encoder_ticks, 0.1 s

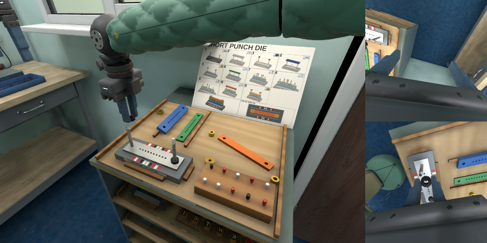R joints 118 15 -104 101 -65 79 -4, 664 142 153, 0 0 -100, 100 -9 0, 23. L joints -8 128 26 114 130 -87 35, 589 405 324, 0 0 -100, 0 100 0, 110. Torso joints 473. Base. Camera 309 -170 431, 76 32 -56, 37 -93 -3
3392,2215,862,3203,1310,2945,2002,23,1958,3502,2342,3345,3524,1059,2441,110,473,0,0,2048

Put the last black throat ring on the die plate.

3392,2205,867,3208,1312,2940,2018,13,1957,3504,2342,3345,3525,1059,2441,110,473,0,0,2048
